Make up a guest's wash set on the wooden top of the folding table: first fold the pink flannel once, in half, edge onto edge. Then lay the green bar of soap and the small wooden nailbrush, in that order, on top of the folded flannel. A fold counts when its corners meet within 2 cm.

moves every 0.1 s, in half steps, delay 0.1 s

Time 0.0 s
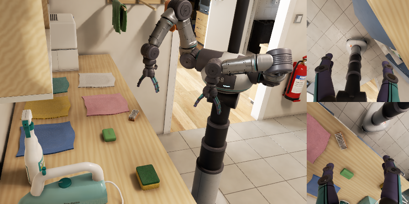C528 R504633540500600500590500456083t500450596i508549597m492549597e533548562 L564630494500600500410500544083t500550596i508451597m492451597e617574482

hold
R500504500 L500504500
R500518500e500518500 L500518500e500518500
R500536500e500536500 L500536500e500536500
R500548500e498546498 L500548500e500546500
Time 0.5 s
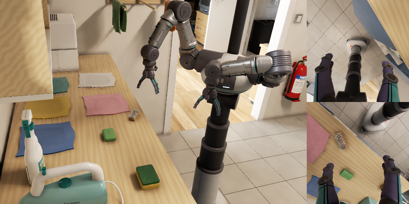C528 R504636540500600500590500456083t500450596i508549597m492549597e533550562 L564633494500600500410500544083t500550596i508451597m492451597e616575482

R500550500e496546496 L500550500e498546498
R502546500e498544498 L502546500e500544498
R502542500e500542500 L502542502e500542500
R500540502e500542502 L500540502e500542500
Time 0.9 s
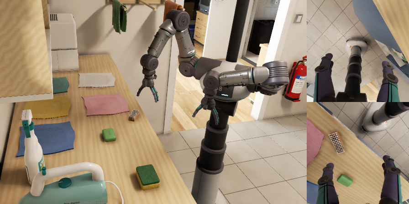C528 R504646540500600500590500456083t500450596i508549597m492549597e532559562 L564644494500600500410500544083t500550596i508451597m492451597e616585481

R500532502e506540506 L500532500e502538502
R500516500e508526506 L500516500e502524502
hold
hold
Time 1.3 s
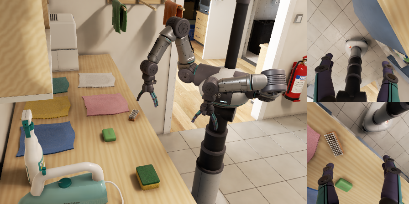C528 R504652540500600500590500456083t500450596i508549597m492549597e533567563 L564649494500600500410500544083t500550596i508451597m492451597e617593482

hold
hold
R482504520500508500500t500501500i500499500m500499500 L506500498
R464508540500518500500t500504500i500496500m500496500 L514500494
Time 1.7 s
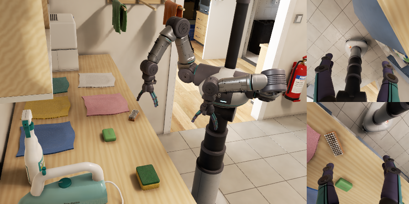C528 R503652540500600500589500455083t500450596i508549597m492549597e533567562 L564649494500600500410500544083t500550596i508451597m492451597e617592482

R446512556500526500500t500508500i500492500m500492500e472510512 L526500488
R436512566500532500500t500510500i500490500m500490500e468514502 L536500482
R432512572500534500500t500511500i500489500m500489500e464518496 L548500476
R430514574500534500500t500509500i500489500m500489500e460522494 L558500472
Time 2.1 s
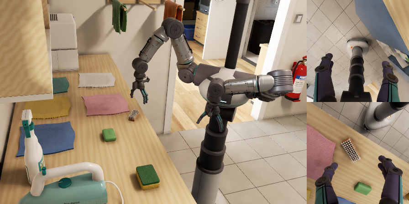C528 R491654553500600500578500438070t500459596i508540597m492540597e527569565 L570649491500600500410500544083t500550596i508451597m492451597e622592480

R430514574500534500500t500507500i500489500m500489500e454528502 L566500468
R430514574502536502500t500505500i500491500m500491500 L572500466
R430514574502536500500t500505500i500496500m500496500e448536518 L574500466
R430514574500534500500t500506500i500497500m500497500e448542516 L572500466
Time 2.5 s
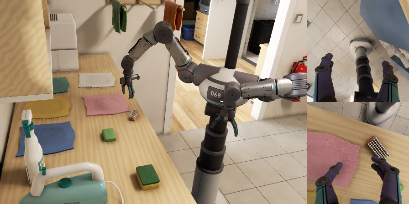C528 R477657569500600500560500420050t500467597i508528597m492528597e518575566 L584649484500600500410500544083t500550596i508451597m492451597e636593478

R430512572500532500500t500505500i500492499m500492499 L566500466
R434512568500532502500t500497500i500499500m500499500 L562500468
R446510556500528502500t500499500 L554500474
R462508542500520500500t500500499i500501500m500501500 L544500480
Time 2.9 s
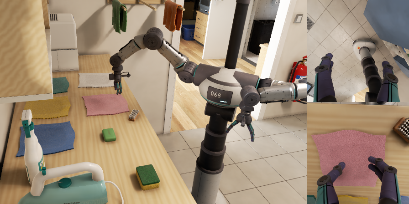C528 R462660584500600500539500408043t500470597i508524597m492524597e507584571 L598649477500600500410500544083t500550596i508451597m492451597e652596479

R480504522500510500500t500504500i500501500m500501500 L530500486
Rt500503500 L518500490
Rt500502500i500501500m500501500 L510498496
hold
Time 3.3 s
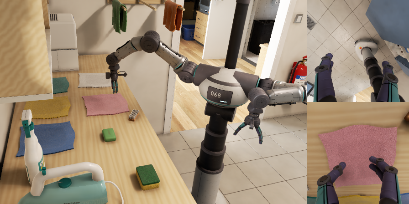C528 R459661588500600500533500406042t500473596i508525597m492525597e504589574 L604649474500600500410500544083t500550596i508451597m492451597e659599480

L500500500
hold
R500504500
R500530500
R500556502
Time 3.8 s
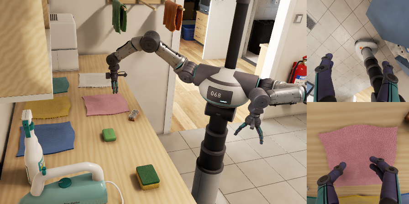C528 R459662588500600500533500406042t500473596i508526597m492526597e504589574 L604649474500600500410500544083t500550596i508451597m492451597e659599480

R500562502
R502556502
R502544500
R500532500
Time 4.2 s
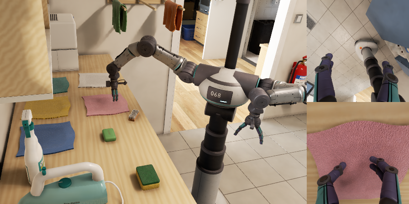C528 R459674588500600500533500406042t500473596i508526597m492526597e500595576 L604649474500600500410500544083t500550596i508451597m492451597e659599480

R500526502
R500524502
R500516500
hold
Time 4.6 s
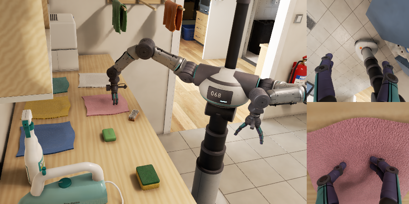C528 R459678588500600500533500406042t500473596i508526597m492526597e498599576 L604649474500600500410500544083t500550596i508451597m492451597e659599480

hold
R522508508502502500500
R546504514502506500500
R558504518500508498500
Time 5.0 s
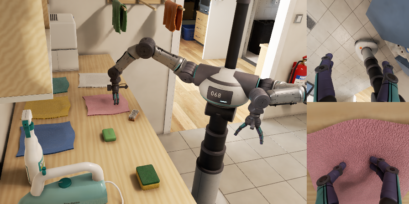C528 R461678589499600500532501405042t500473596i508526596m492526596e499598577 L604649474500600500410500544083t500550596i508451597m492451597e659599480

R552500516500506498500i500501501
R530474512m500501501
R500448510500502500500e518470488
R458442518496500504500e504492490
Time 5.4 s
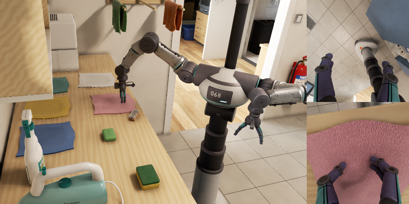C528 R469675591500600500529500404042t500473596i508527597m492527597e503591578 L604649474500600500410500544083t500550596i508451597m492451597e659599480

R424452530494500510500m500499500e486520508
R404464538492500512500
R404472538492500510500
R418476532494500510500
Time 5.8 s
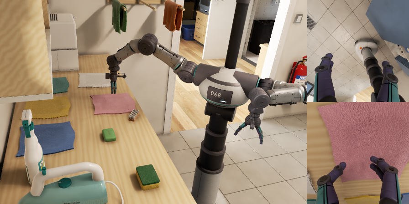C528 R453666598494600495529497404042t500473596i508527597m492526597e501594579 L604649474500600500410500544083t500550596i508451597m492451597e659599480

R436480524496500508500
R464488514
hold
R498498500500500502500
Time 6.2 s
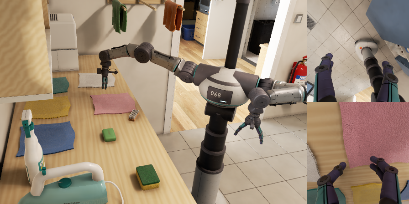C528 R442663602490599493529496404042t500473596i508527597m492526597e497607586 L604649474500600500410500544083t500550596i508451597m492451597e659599480

hold
hold
R498526498
R496552496500498502500
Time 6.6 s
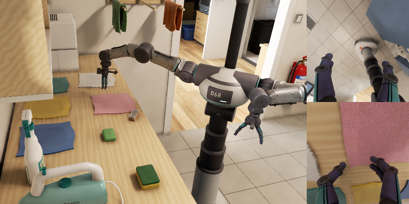C528 R442663602489599493529496404042t500473596i508527597m492526597e497607586 L604649474500600500410500544083t500550596i508451597m492451597e659599480

R494558498
R496548498
R498538498500500502500
R498530498
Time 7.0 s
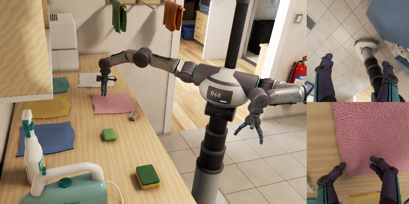C528 R441674601489599493530496405042t500473596i508527597m492526597e496613587 L604649474500600500410500544083t500550596i508451597m492451597e659599480

R500526500
R500524500
R500514500
Ri500499500
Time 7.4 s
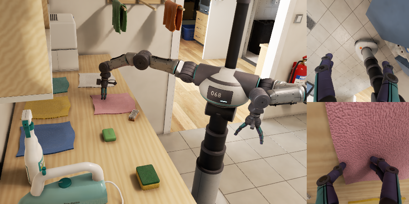C528 R441678601488599493530497405042t500473596i508527597m492526597e496617588 L605649474500600500410500544083t500550596i508451597m492451597e659599480

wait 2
Rt500502500i500498500m500498499
Rt500505500i500495500m500495499
Rm500495500
Rm500495500
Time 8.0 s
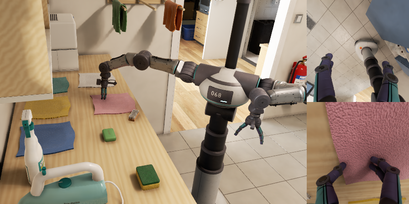C528 R441679601488599493530497405041t500474595i508527596m492524596e496617588 L604649474500600500410500544083t500550596i508451597m492451597e659599480

Rt500505501i500495501m500495501
Rm500495500
Ri500495501m500495500
Rt500505500m500494499
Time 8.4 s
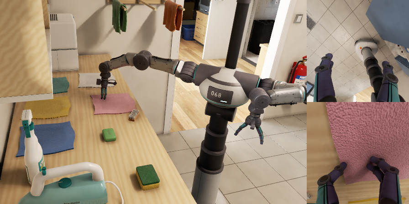C528 R441678601487599493530497405037t500475596i508526596m492519597e496617588 L604649474500600500410500544083t500550596i508451597m492451597e659599480

Rm500494500
R502512500t500505500i500495500m500494500
Rt500505500m500495500
Ri500495500m500494499
Rm500493499
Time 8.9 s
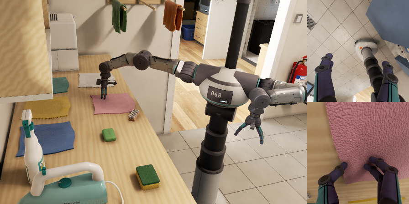C528 R441678601487599493530497405033t500476596i508524596m492514597e496617588 L604649474500600500410500544083t500550596i508451597m492451597e659599480

R502512500498500498500t500501500i500495500
Rm500494500
Ri500495501
Rt500500501
hold
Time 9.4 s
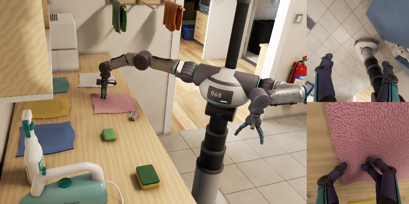C528 R441678601488599493530497405030t500475596i508521597m492510598e496617588 L605649474500600500410500544083t500550596i508451597m492451597e659599480

Ri500495500
hold
Ri500495500
hold
Ri500495500
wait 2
Ri500495500
hold
